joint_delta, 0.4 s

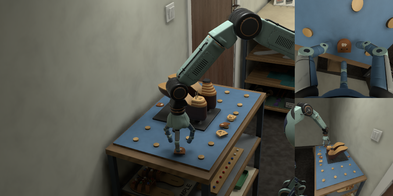R joints -39 48 84 -5 44 -127, 442 373 61, 0 0 -100, -99 17 0, 70, tips 0 -43 146, 37 22 146, -37 22 146. Torso joints 309. Base. Camera -188 1582 1001, 47 -75 -47, -86 -50 -7

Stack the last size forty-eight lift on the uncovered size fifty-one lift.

R502519499499482501494t500503500i498499500m502499500 B500500500
